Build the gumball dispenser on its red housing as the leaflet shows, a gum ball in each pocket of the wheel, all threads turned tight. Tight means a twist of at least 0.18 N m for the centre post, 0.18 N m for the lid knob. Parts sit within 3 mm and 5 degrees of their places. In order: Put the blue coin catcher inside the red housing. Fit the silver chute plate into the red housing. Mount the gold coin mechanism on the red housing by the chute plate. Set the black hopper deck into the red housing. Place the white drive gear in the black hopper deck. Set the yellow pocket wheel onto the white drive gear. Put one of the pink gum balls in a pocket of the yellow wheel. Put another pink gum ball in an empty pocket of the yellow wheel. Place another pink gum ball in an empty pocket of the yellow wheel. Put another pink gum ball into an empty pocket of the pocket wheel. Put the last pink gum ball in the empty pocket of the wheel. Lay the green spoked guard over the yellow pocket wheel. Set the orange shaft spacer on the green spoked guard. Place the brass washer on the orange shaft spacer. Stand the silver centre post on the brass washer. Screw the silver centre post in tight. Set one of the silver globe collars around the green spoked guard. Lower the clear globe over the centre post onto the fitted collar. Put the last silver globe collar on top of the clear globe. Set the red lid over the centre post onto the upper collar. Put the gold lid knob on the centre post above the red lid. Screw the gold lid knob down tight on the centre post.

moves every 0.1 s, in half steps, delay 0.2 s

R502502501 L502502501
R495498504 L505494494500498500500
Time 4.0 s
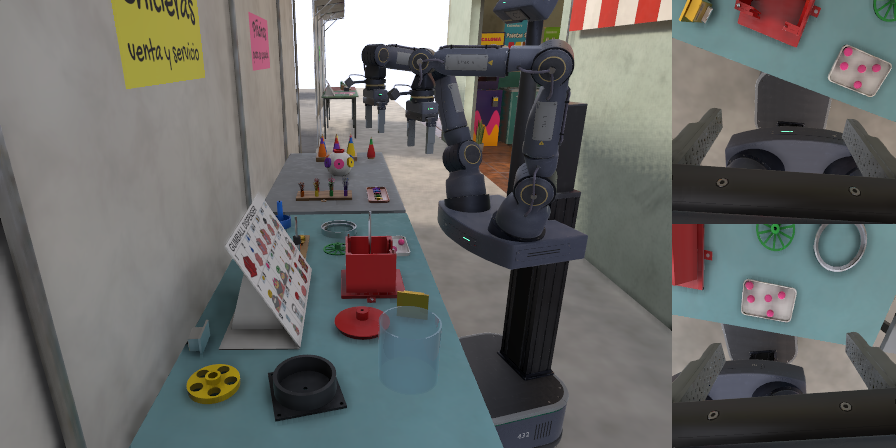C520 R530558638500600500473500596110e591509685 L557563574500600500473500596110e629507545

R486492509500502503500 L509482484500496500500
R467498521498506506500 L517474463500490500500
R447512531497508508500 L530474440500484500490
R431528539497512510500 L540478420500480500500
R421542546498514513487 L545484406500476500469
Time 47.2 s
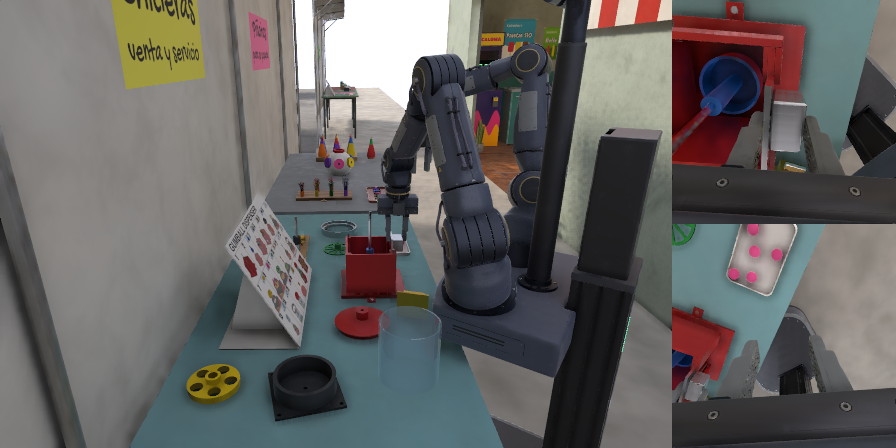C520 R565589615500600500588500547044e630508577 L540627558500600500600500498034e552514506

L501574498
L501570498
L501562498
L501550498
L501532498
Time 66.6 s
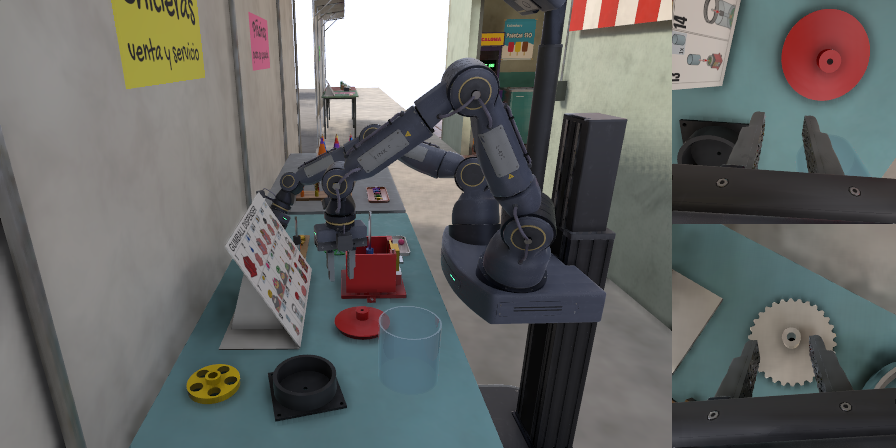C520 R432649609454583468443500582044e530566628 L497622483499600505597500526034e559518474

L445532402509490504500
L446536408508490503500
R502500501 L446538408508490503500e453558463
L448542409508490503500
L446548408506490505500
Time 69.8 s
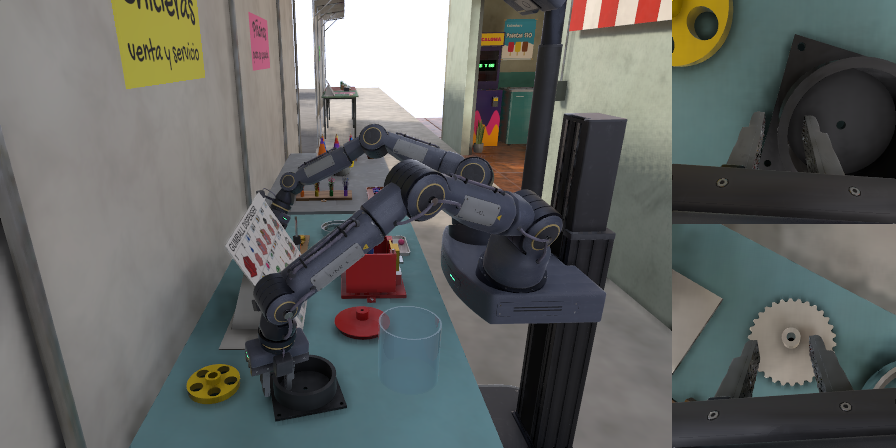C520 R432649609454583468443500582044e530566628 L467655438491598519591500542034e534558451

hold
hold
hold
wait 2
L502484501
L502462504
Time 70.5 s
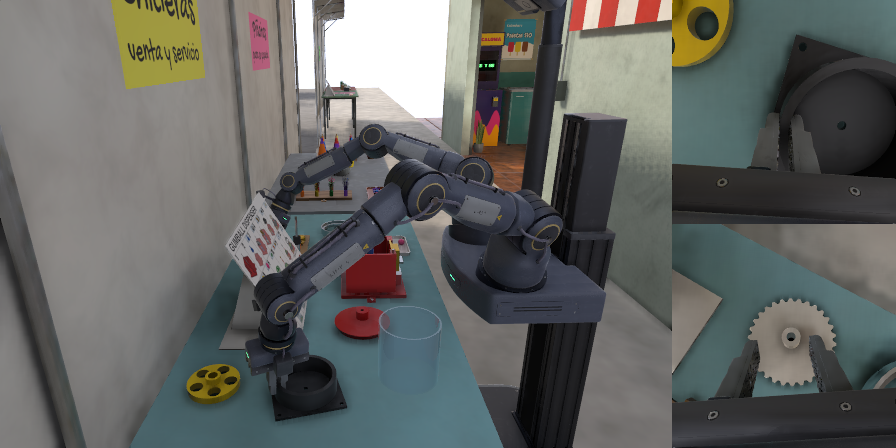C520 R432649609454583468443500582044e530566628 L467655438491598519591500542008e534558451

L504436511500502500500
L509418522501504498500
L515406541501504498500
L522408558501504498500
L526416569500504500500
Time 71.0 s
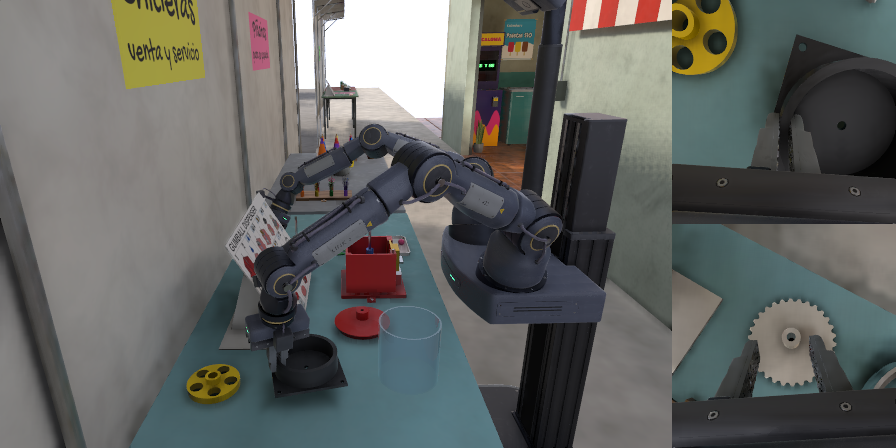C520 R432649609454583468443500582044e530566628 L468639442492598519592500540008e539546454

L528424576501506498500e535434541
L530430584501506498500
L531436590501506498500
L532442591501506498500
L533446594501506498500
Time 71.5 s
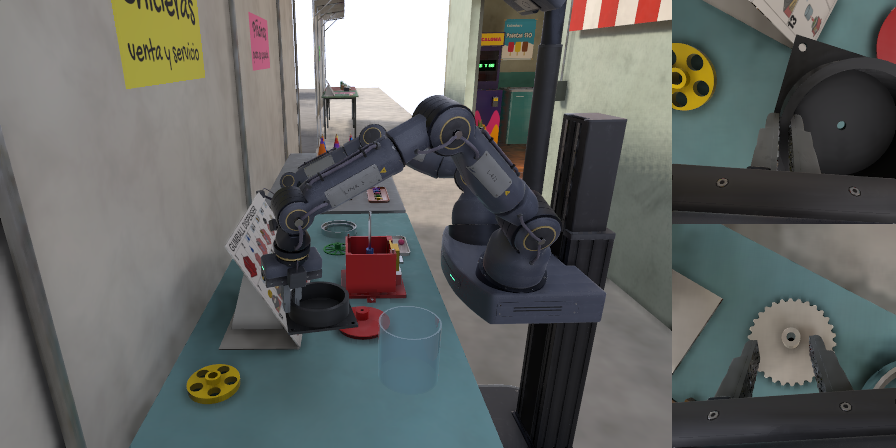C520 R432649609454583468443500582044e530566628 L475619463492598519593500536008e550528464

L535448598501506498500
L536452596501506498500
L536456599501508498500
L537460602500508500500
L537462602500506500500
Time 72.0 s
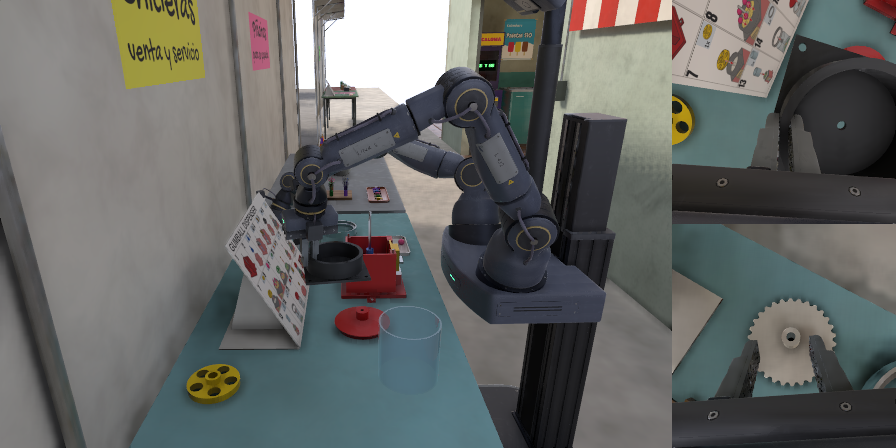C520 R432649609454583468443500582044e530566628 L484606488494598520595500531008e560518472

L537464602501506498500
L535466601501506498500
L537468605501506498500
L537472605501506498500e513488540
L537476605501506498500e509492542
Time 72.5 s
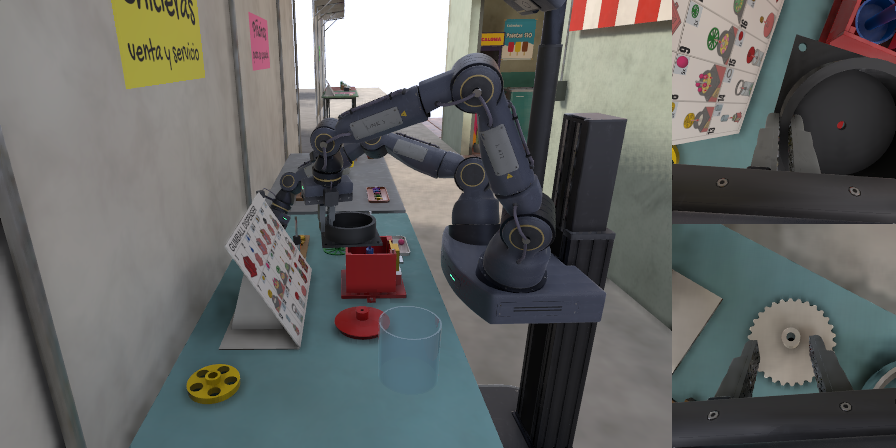C520 R432649609454583468443500582044e530566628 L493596516495598520597500526008e566513479

L537478605501506498500
L539480606500506500500
L537488602500506500500
L534494595
L528506576501504498500
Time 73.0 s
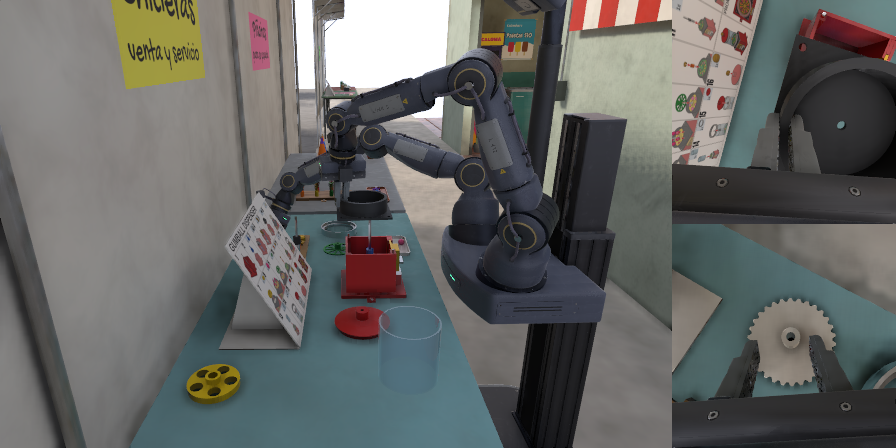C520 R432649609454583468443500582044e530566628 L502591543496598520598500520008e568512490

L521514555
L511522528
L506524509
L503516500
L502506497
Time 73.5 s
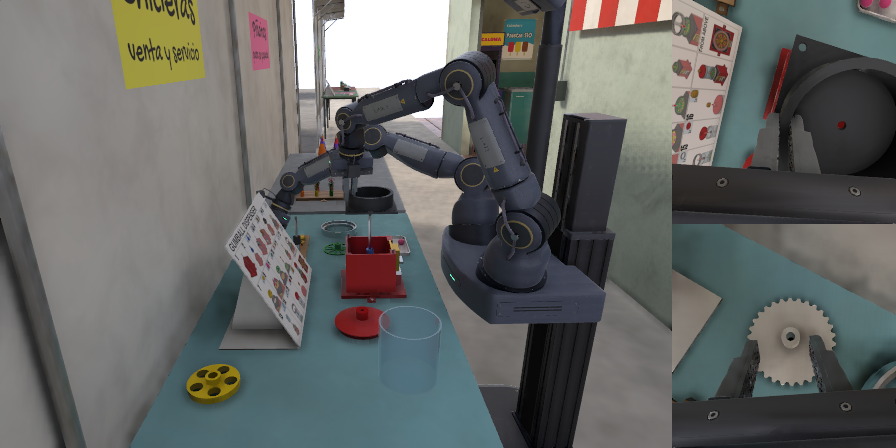C520 R432649609454583468443500582044e530566628 L506595556496598520598500519008e566513497

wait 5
L501500498
hold
hold
hold
L504502498
L502506497
L502506497
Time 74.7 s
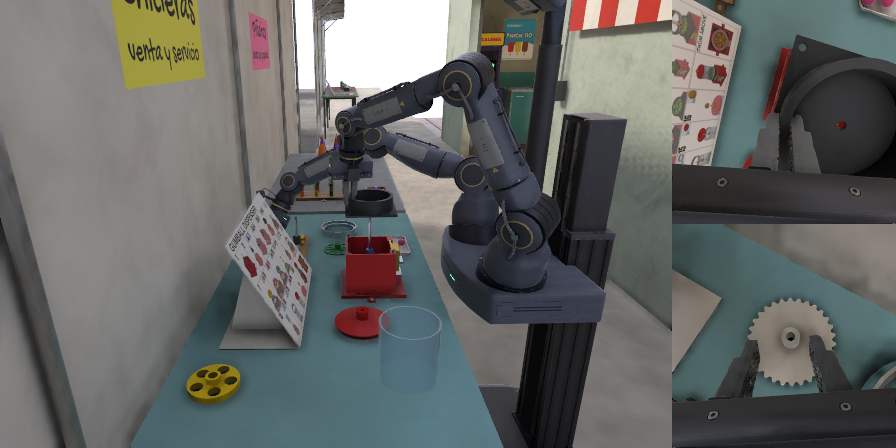C520 R432649609454583468443500582044e530566628 L506596556496598520598500519008e565513497

L503506500
L503506500
L503506500
hold
L502504497
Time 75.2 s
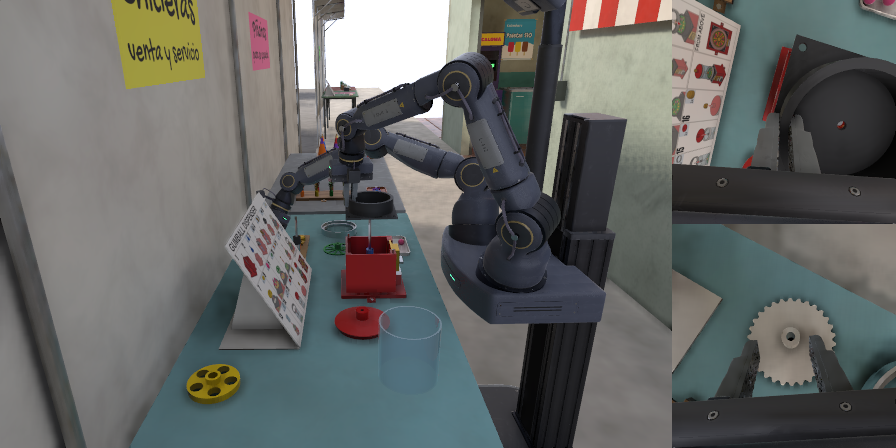C520 R432649609454583468443500582044e530566628 L506598556496598520598500519008e565513497

hold
hold
R491506498 L501514498
R481514499502498501500 L501530498
R482522497 L504544498
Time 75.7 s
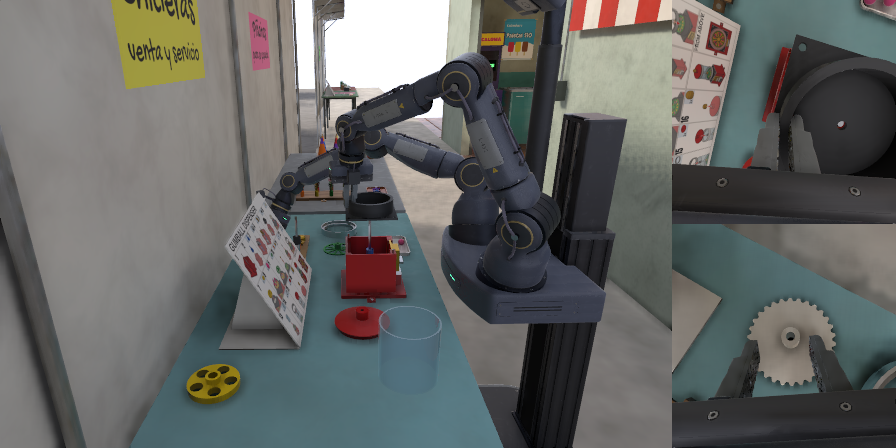C520 R432649609454583468443500582044e529567627 L506598556496598521598500519008e565513497

R488524496 L504552498
R492524494500500500500 L503558500
R495524494 L503558500
R498514496 L503552500
R500506497 L503542500501500498500
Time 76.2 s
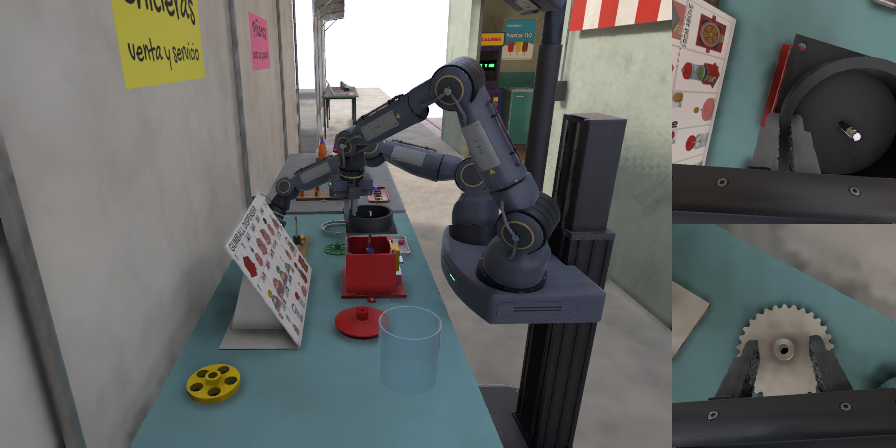C520 R428655609454583468442500582044e526575625 L506611556496598520598500519008e560516500

L503528500
L503516500
L503508500
L502508497
hold
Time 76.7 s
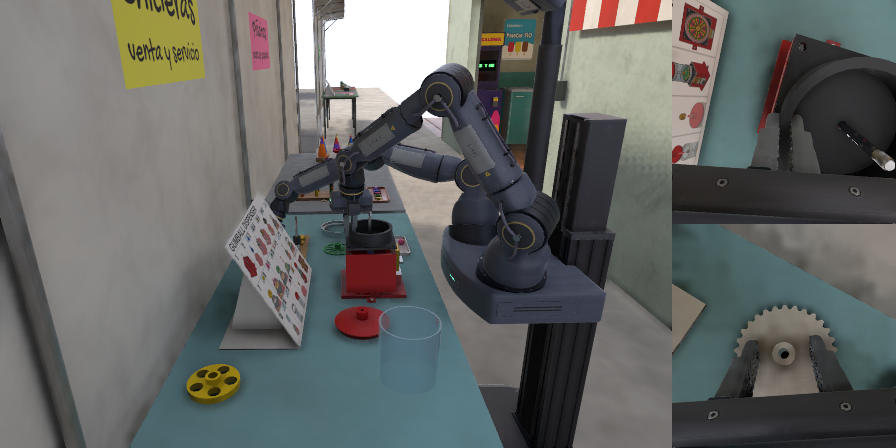C520 R428656608454583468442500582044e526576624 L506620556497598521598500519008e557518501

hold
hold
R503500500500500500460
R503500500500500500460
R503500500500500500460
hold
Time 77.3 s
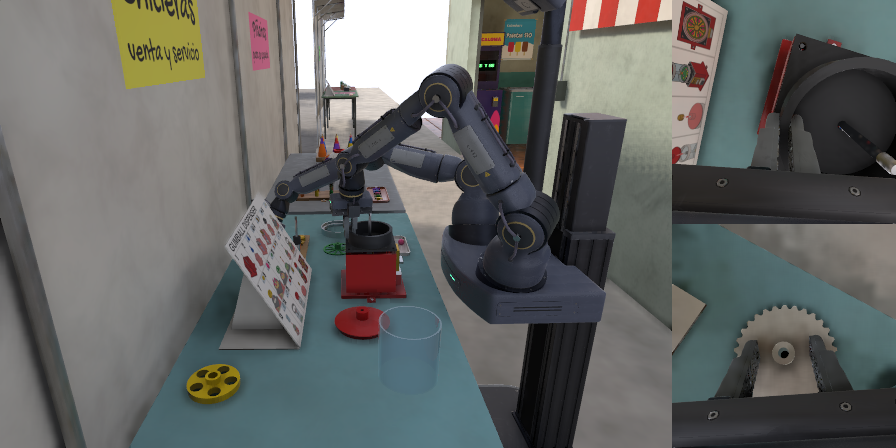C520 R428656608454583468442500582044e526576625 L506621556497598521598500519008e557519501

R501500498500500500464
hold
hold
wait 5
L503504500
L503510500
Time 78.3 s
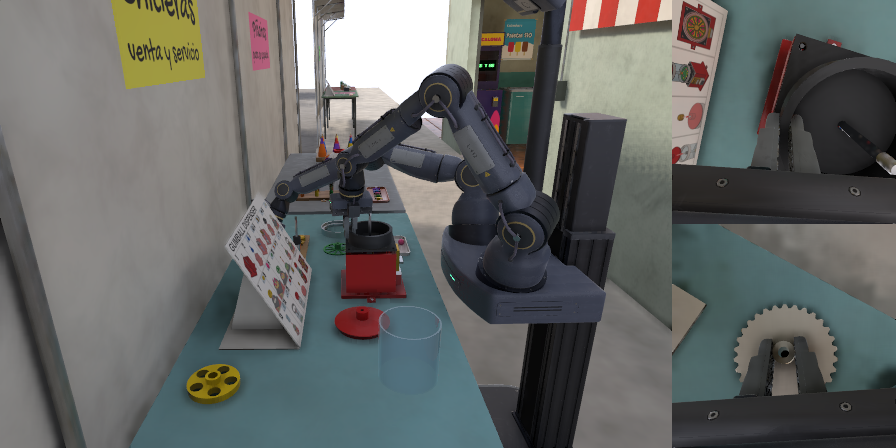C520 R428656608454583468442500582017e526576624 L506621556497598521598499519008e557519501

L503512500
L503510500500500500510
L503506500500500500508
hold
hold
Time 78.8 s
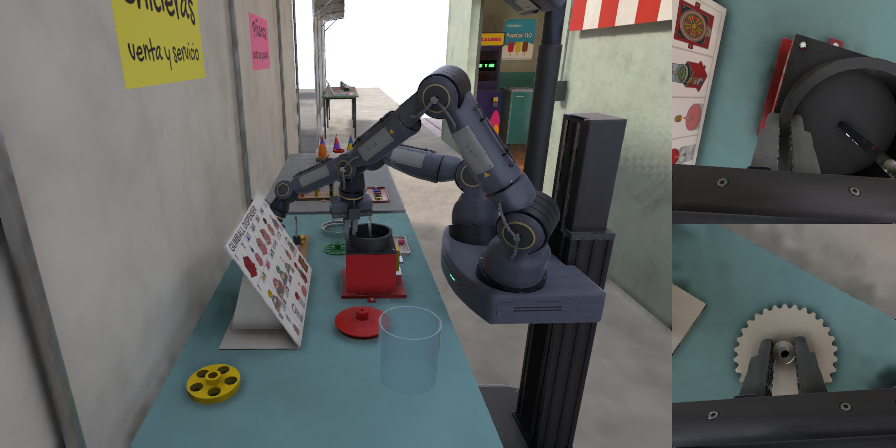C520 R428656608454583468442500582017e526576624 L506623556496598520598500519008e556519502

hold
hold
hold
hold
R503496500 L501498498
R503482500 L501484498
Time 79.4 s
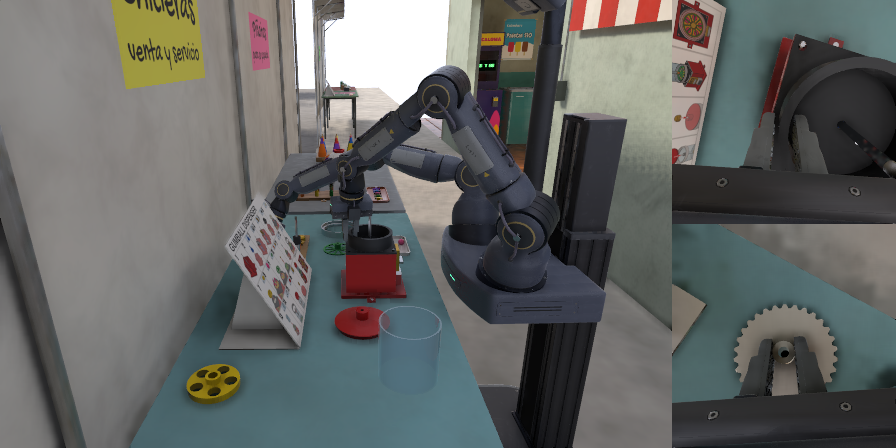C520 R428656608454583468442500582017e526576624 L506623556497598520598500519016e556519502

R503464500500498500500 L501468498
R506440499500494500500 L504458498e521484495
R513420500500490500500 L502456494
R524406501500486500500 L502466477502496501500
R536402502500484500500 L502478454502490501500
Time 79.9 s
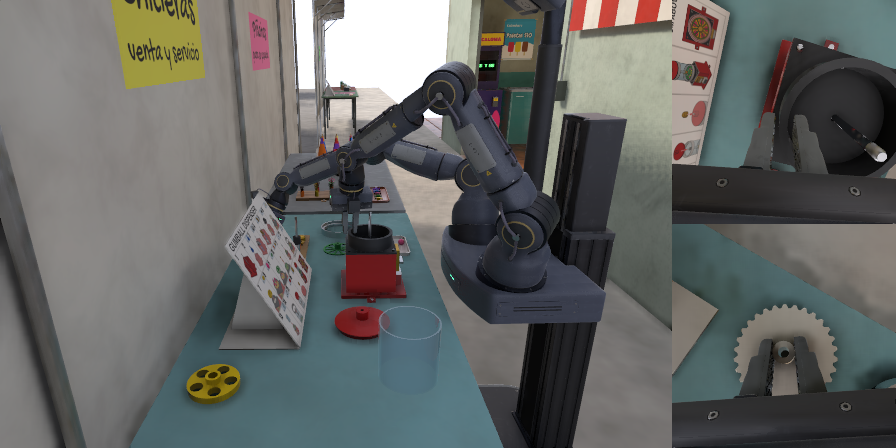C520 R429644608456583466439500580017e528568626 L506615555497598521598500519016e559516500

R549398501500484500500 L498488426502484501500
R560404500500482500500 L493496408503480500500
R570414497500480500500 L487504396504476501500
R575420496498480499500 L481508394504474501509
R583424492498480499500 L475512392503474502500
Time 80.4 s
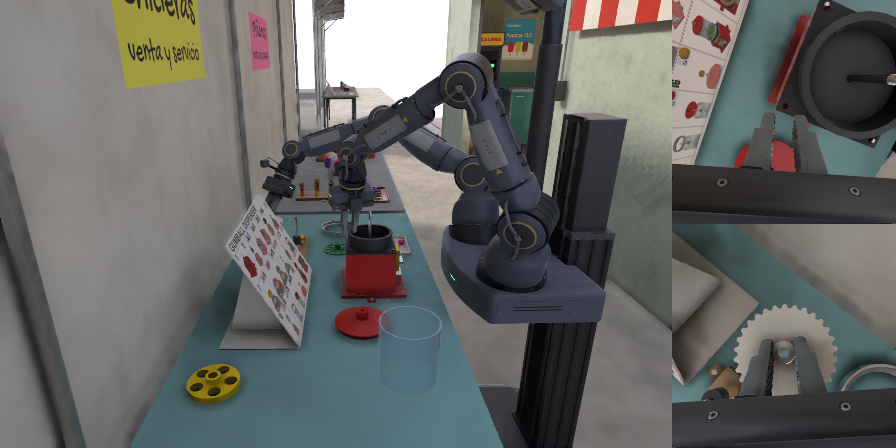C520 R442619609461583460428499569017e540548631 L505612536493597522594499533016e565513488

R590430487500480500500 L471516391503472502519
R593438479500478500500 L466518395503470502500
R595446476498478499500 L461518399503468502525
R597452470500478497500 L454520401505468504500
R597458463501478498500 L451522404504468505508
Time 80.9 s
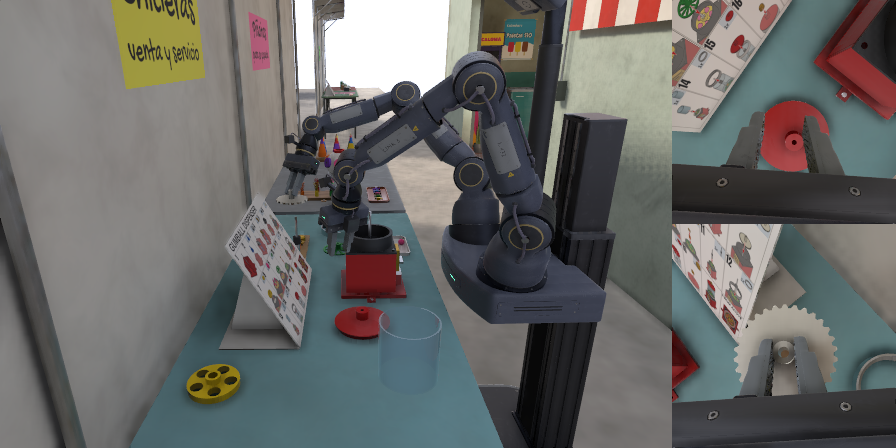C520 R465601605469583453416500554017e558531635 L496616508485596523582499557045e565513477

R598464455500478500500 L446526405502468504500
R600468449500478500500 L442528407502466504503e467524488
R594474443498478499500 L438528409504466505500e461528489
R592480436498478499500 L434528414504466505500
R590486429498480499500 L429532415502466507500
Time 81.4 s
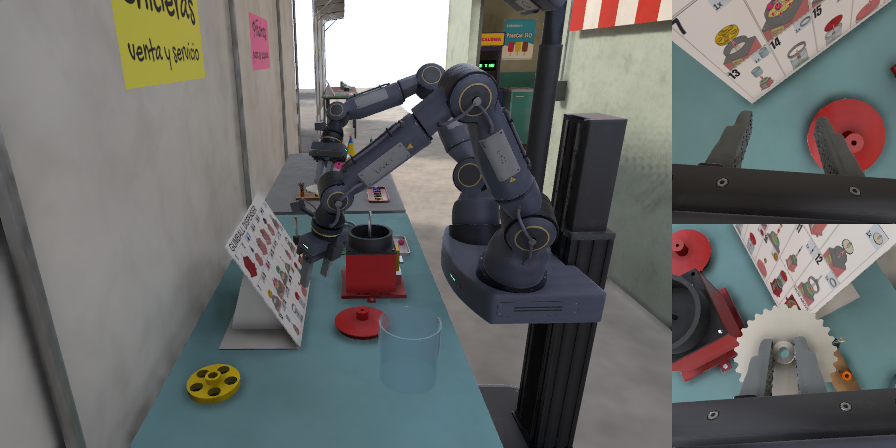C520 R490591593479583449407499537017e576519632 L481622484475595520562499579056e558519472

R586490424500480500500 L427534421501468506500
R578496418500482500500 L425536427501470506500
R573502415500482500500 L421538429501470506500
R564508413498484499500 L420540433501470506500
R556514417498486499500 L418542439501472506500
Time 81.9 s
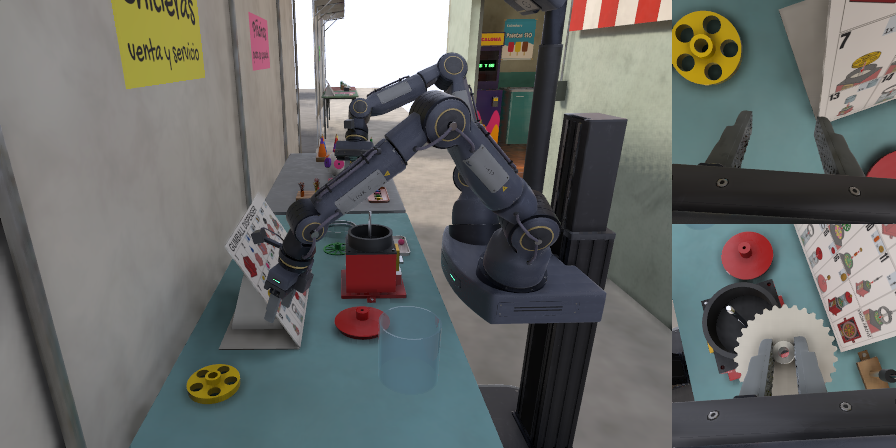C520 R512589572488583446402499521017e588513626 L461631463467593513536500593056e544532468

R540522433500488500500 L416548448501474506500
R526526452500492500500 L417552454501476506500
R515528474 L426556465501478506500
R507528490 L441556476499482504500
L464546491500490503500
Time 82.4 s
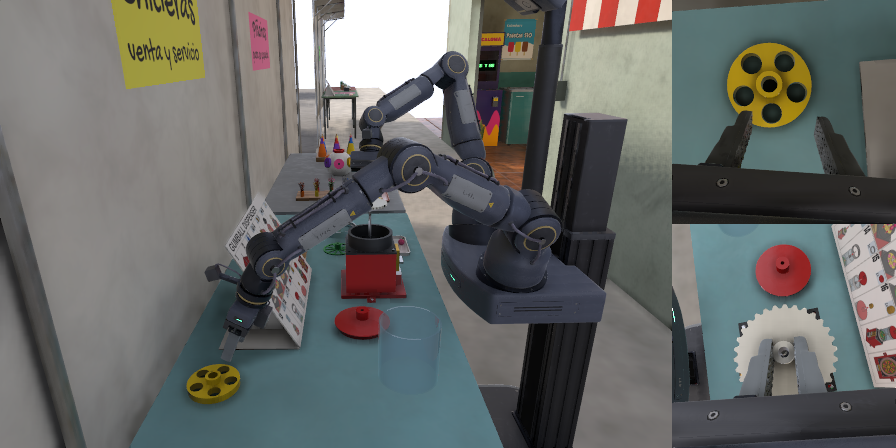C520 R521595556493583445401500512017e586513625 L439644449461592506514500599056e529555467

R502506501 L481536499500494503500
L496520499499498502500
hold
hold
hold
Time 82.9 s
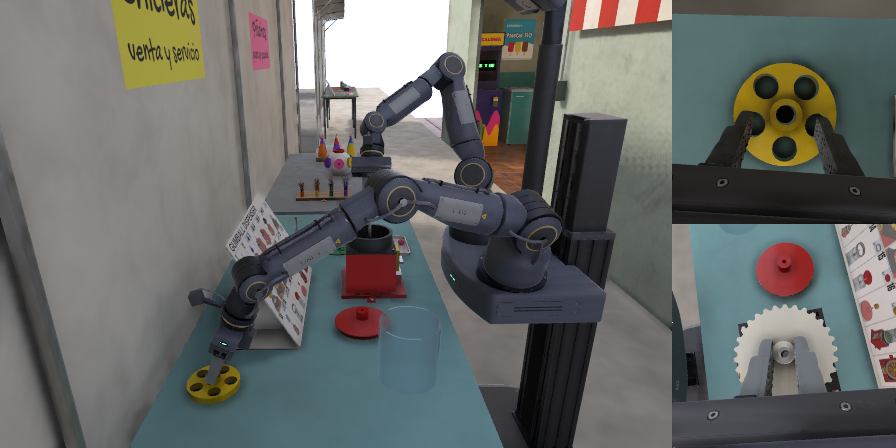C520 R521597556493583445401500512017e584513625 L434651448460591504509500600056e525565467

hold
R502502501 L500500503
hold
R502502504
R503502502
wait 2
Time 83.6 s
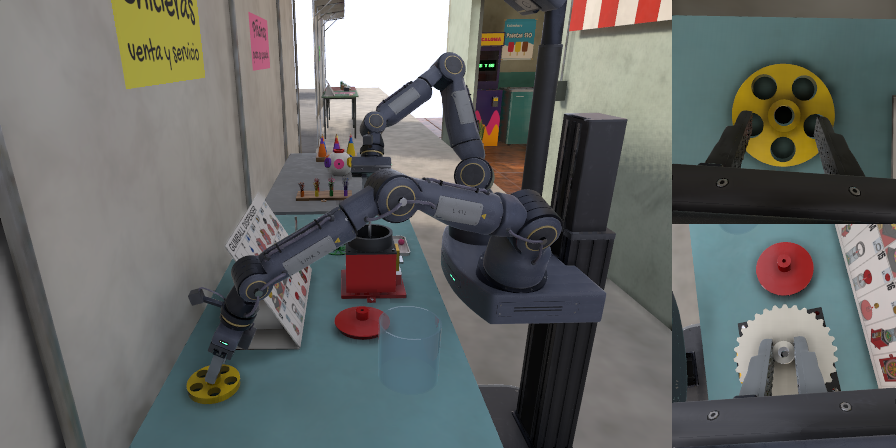C520 R521597557493583445401500512017e584513625 L434651448460591504509500600056e525565467

R501504498
R502508497
R504510498
R503510500
hold
hold
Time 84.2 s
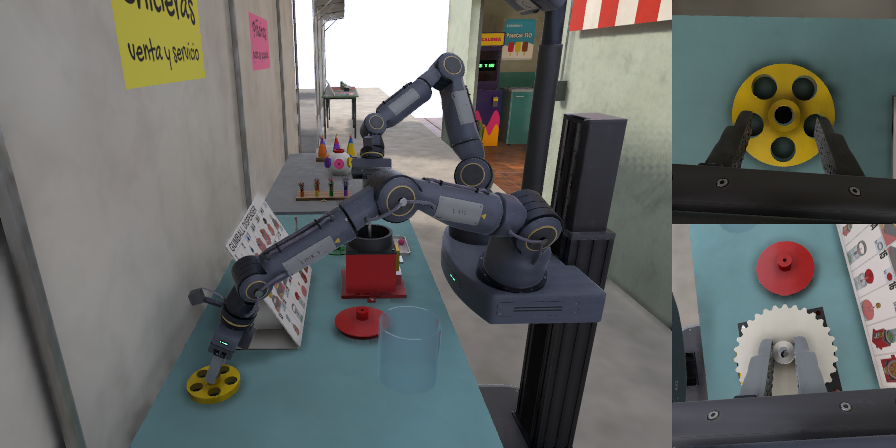C520 R521598556493583445401500512017e584513626 L434651448460591504509500600056e525565467

hold
R502518501 L496510502
R502538501 L492522501
R503560500 L492526501
R503572500 L494520501
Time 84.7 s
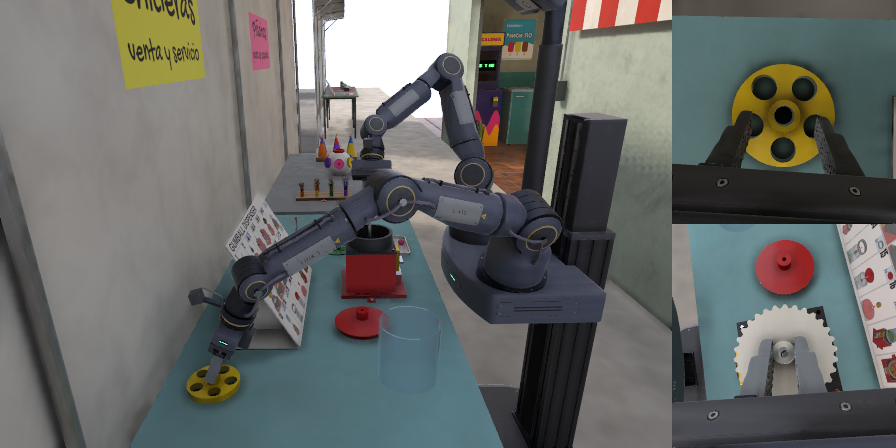C520 R521601556493583445401500512018e581514626 L433653448460591504509500600056e524568467

R502574501 L497512500
R502568501
R503554500 L503500500
R503540500
R502520501
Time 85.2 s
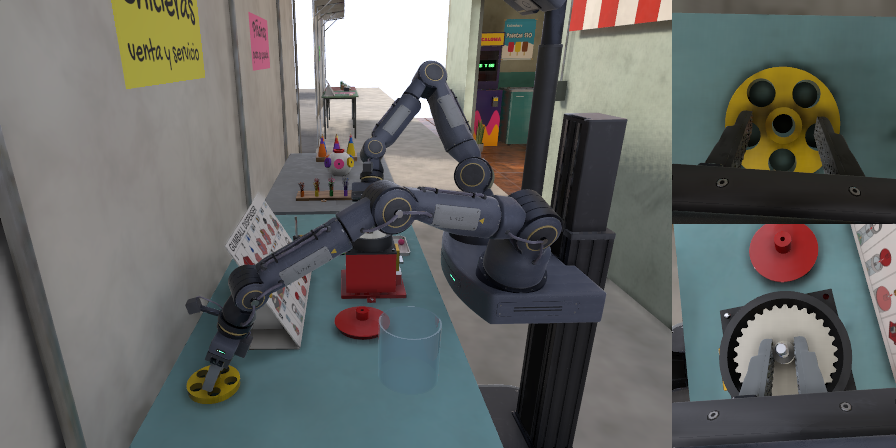C520 R521619556494583444401500512017e569521629 L432656448460591504509500600056e524571467

hold
hold
L500502500500500500460
L500500500500500500460
L503500500500500500460
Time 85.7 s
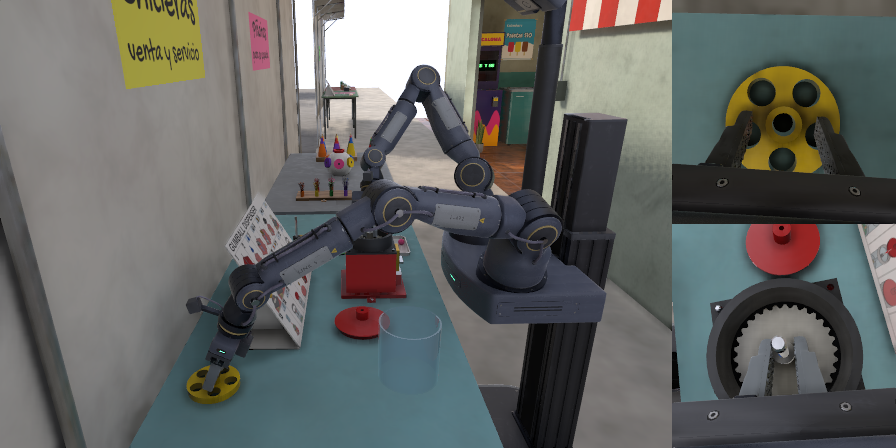C520 R521622556493583444401500512017e567522630 L432656448460591504509500600056e524571467

hold
L502500501500500500460
L500500500500500500460
hold
hold
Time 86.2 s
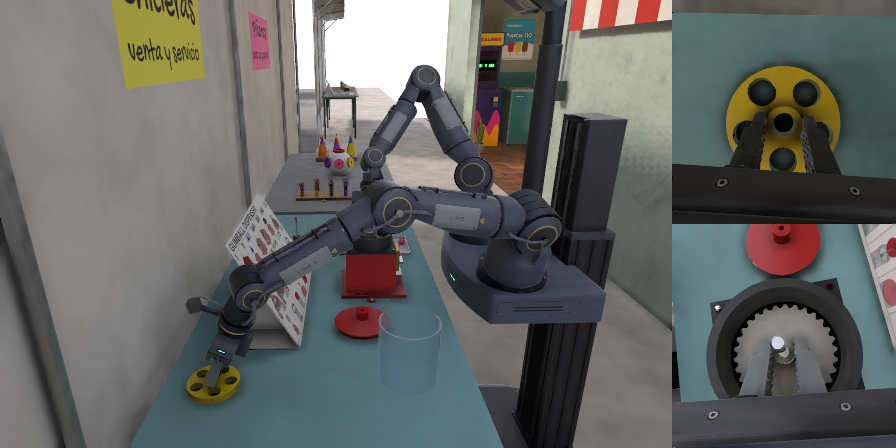C520 R521622556493583445401500512017e567522630 L432656448460591504509500600030e524571467

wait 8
R503502500500500500512
hold
hold
hold
hold
R500500500
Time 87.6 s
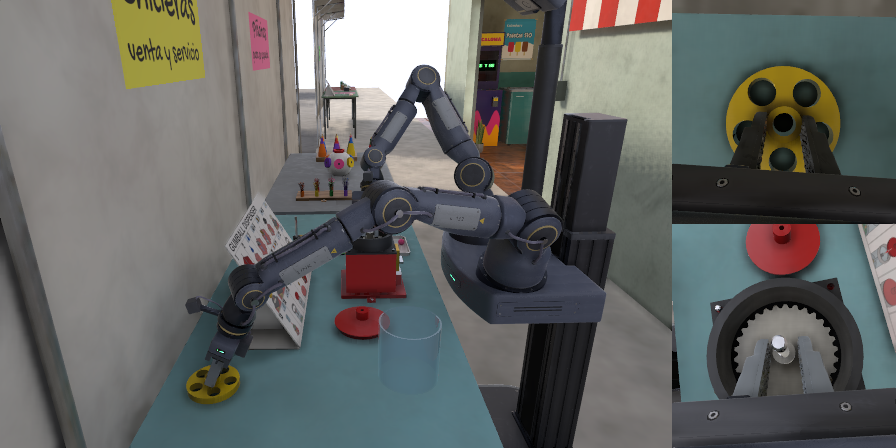C520 R521622556493583445401500512029e567522630 L432656448460591504509500600030e524571467

R500494500 L502494501
R503478500 L502478501
R503460500 L504456501500498500500
R503440500 L509434502
R502428501 L514414505500496500500
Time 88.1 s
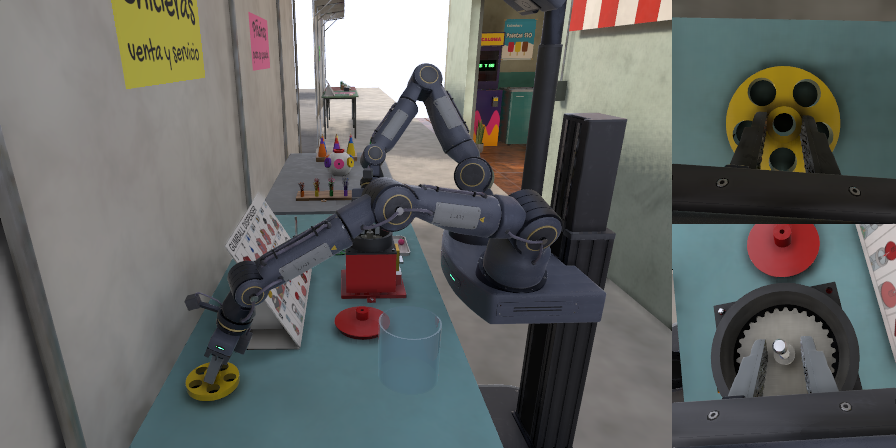C520 R521618556493583445401500512029e571520629 L432652448460591503508500600030e524567468

R503422500 L526402509
R502430504500498500500 L536400515500496500500
R505446514 L547400520500494500500
R511472533503496500500 L555410526500494500500
R517494557506494499500 L561414532500494500500
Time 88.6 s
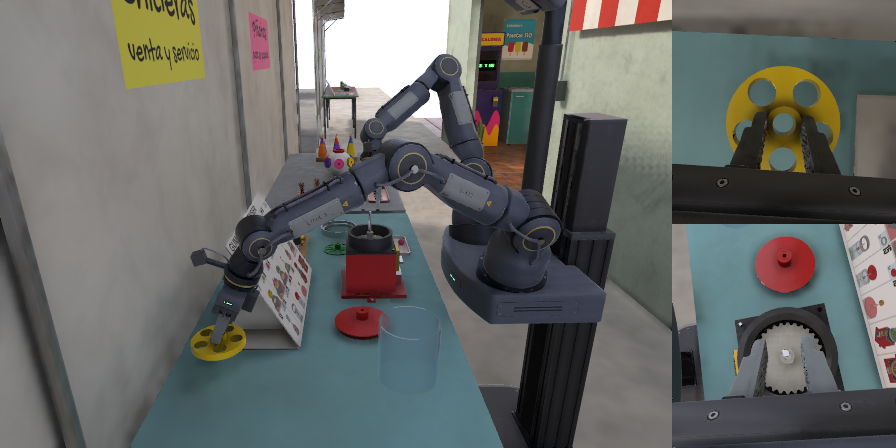C520 R521599558494583445401500511029e584514626 L439627451459591502504500600030e533545471

R525512581508492499500 L567422537500494500500
R529528599510490500500 L574430545501494498500
R531538605513488500503 L578436550501494498500
R531546605514486501500 L577444554500494500500
R530552604516484499506 L579450558500494500500e580440537
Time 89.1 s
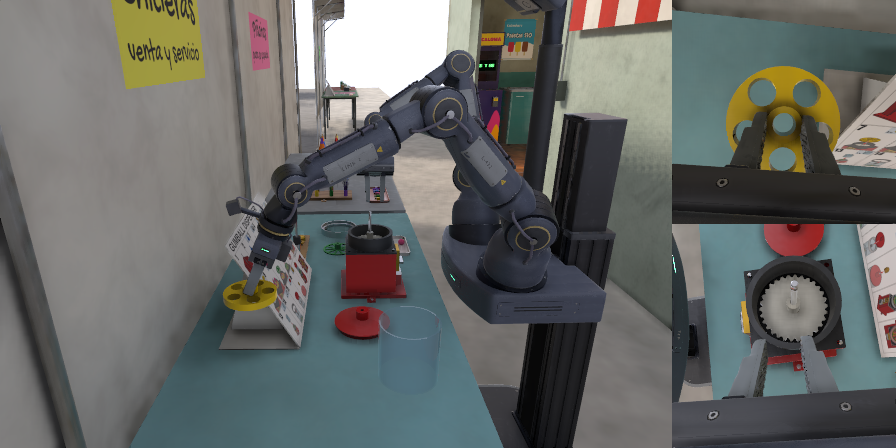C520 R527603579498587451400500504029e593511625 L457607461459591500499500600030e551523478

R529556601516486499500 L580456564498494499500e578450536
R528560603517486500500 L580460570500492497500
R530562597516484502500 L578466573501492498500
R527568592516484502500 L575472573500494500500
R526572589516486502500 L572476578500494500500
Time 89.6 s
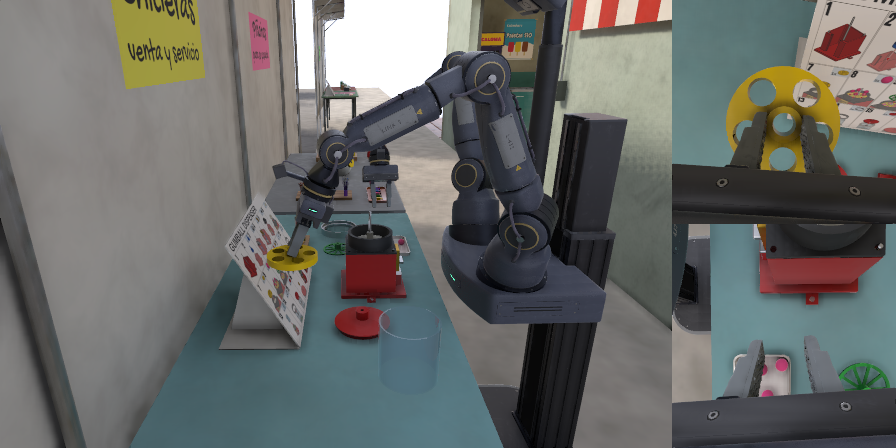C520 R535617606504593463401500489035e592513628 L478595478459591497492500600030e573509485

R525578583515486504500 L569480581500494500500
R524586575515488504500 L569484586500492500500
R521590563513488502500 L566486589498492499500
R516588542510490503500 L563490589500494497500
R511578523509494502500 L561496590501494498500e539494531
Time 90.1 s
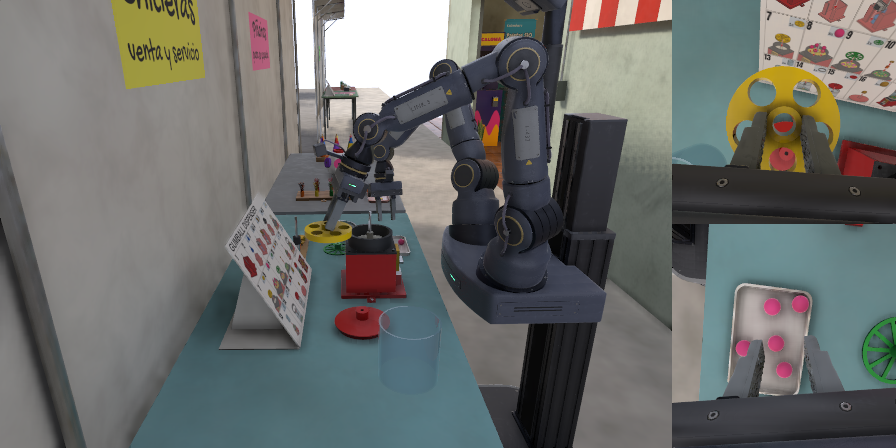C520 R541638627506597476403500477035e585520637 L496589500459591494486500599030e590505489

R507558508506496502500 L557498592500494500500
R503538500 L553500599500494500500
R501516498 L549504598500494500500
L547508602500494500500
L542512601500496500500
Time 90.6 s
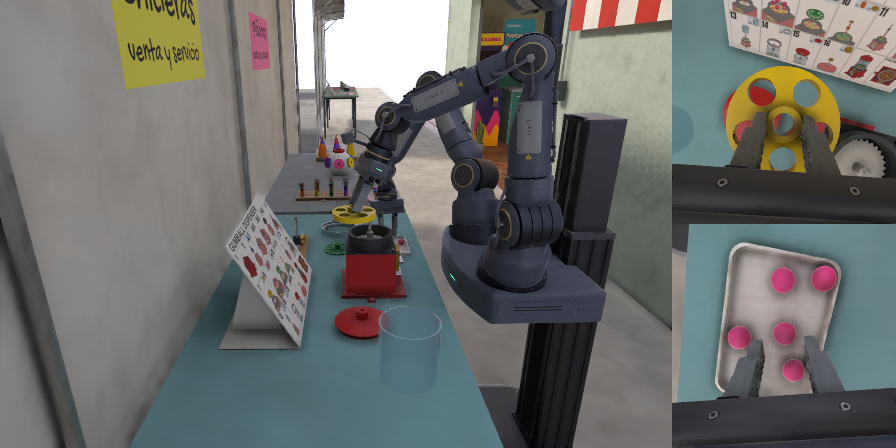C520 R542652630505598480404500474035e578527643 L511589525460591492481500598030e599504499

L537516602503496500500
R501502498 L530520597503496500500
L525522588500496500500
L518528573
L510532547500498500500
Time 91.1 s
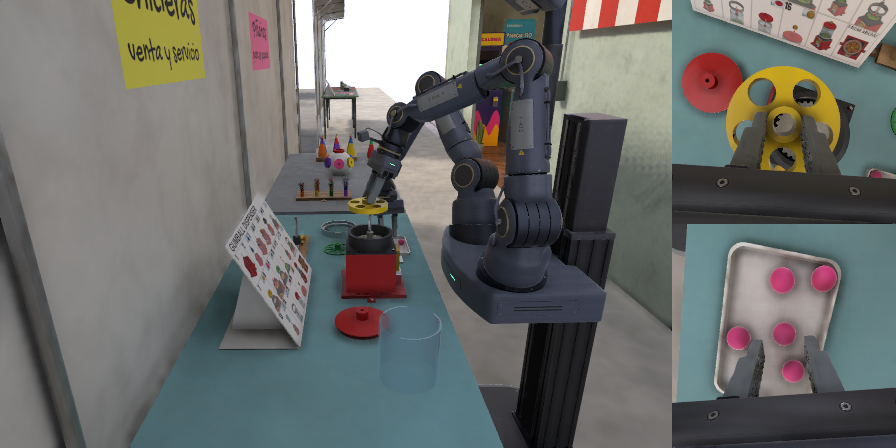C520 R542652630505598480403500474035e578527643 L520593551461591490476500597030e602508517

L505540521
L501550506
L501560498
L501564498
L501552498
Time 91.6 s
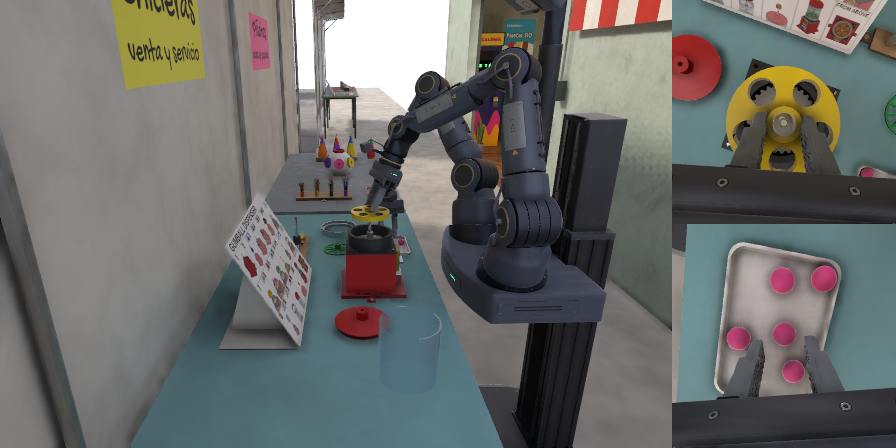C520 R542652630505598480403500474035e578527643 L521605558461591489475500597030e600512527

L501532498
L501514498
hold
hold
hold
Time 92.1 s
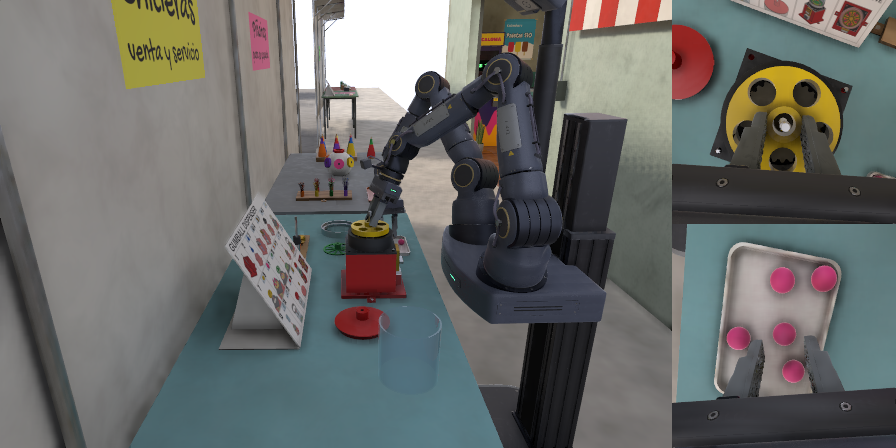C520 R542652630505598480403500474035e578527643 L521612558461591490475500597030e598514530

hold
hold
hold
L502502497
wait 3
L500504500
L499508502
L499510502
L501510498
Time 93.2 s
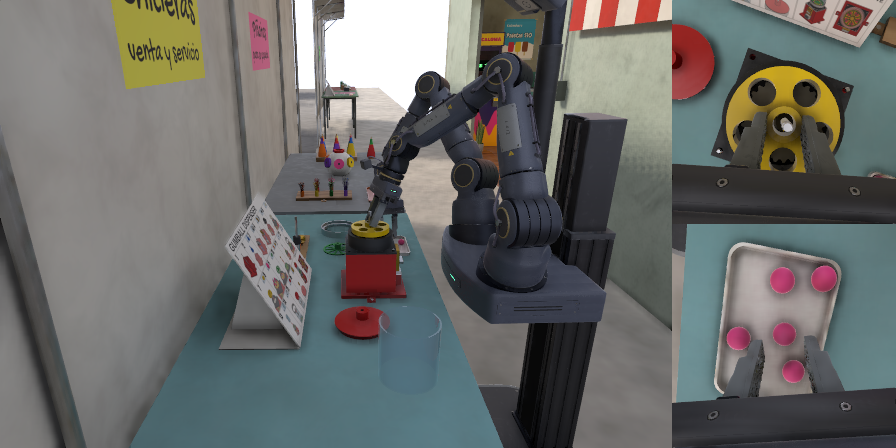C520 R542652630505598480403500474035e578527643 L521613558461591490475500597030e598514531

L501508498
hold
hold
L502498497
L502492497
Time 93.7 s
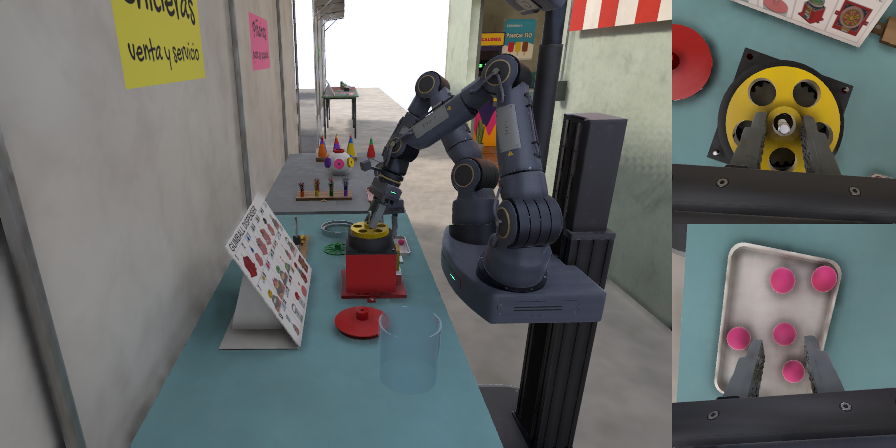C520 R542652630505598480403500474035e578527643 L521614558460591489475500597030e598515531

L501492498
hold
L501500498
hold
hold
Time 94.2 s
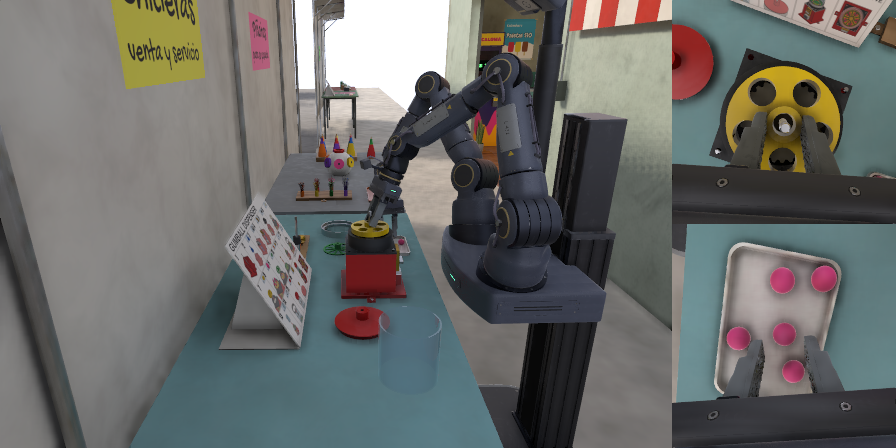C520 R542652630505598480403500474035e578527643 L521612558461591490475500597030e598514530

L501504498
L501508498
L501512498
L501510498
L501506498
hold
L501502498
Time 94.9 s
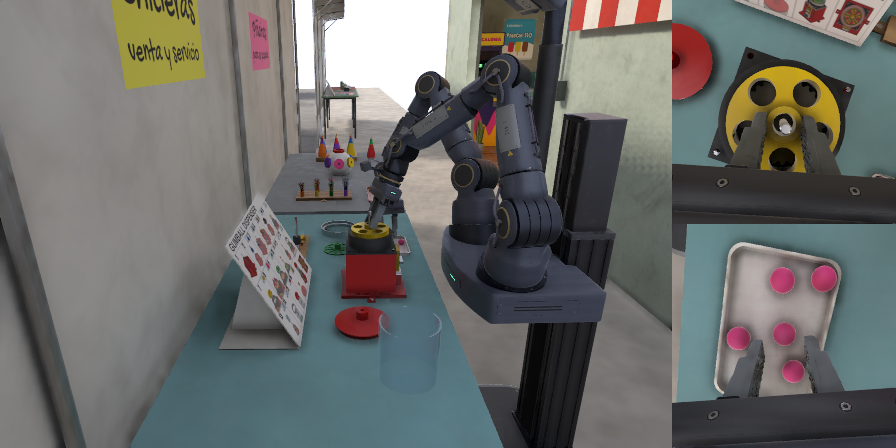C520 R542652630505598480403500474035e578527643 L521614558461591490475500597030e598515531

hold
R501504498 L501504498
R502514494 L501514498
R502526487 L501526498
R503530490 L501532498
R503528492 L501528498
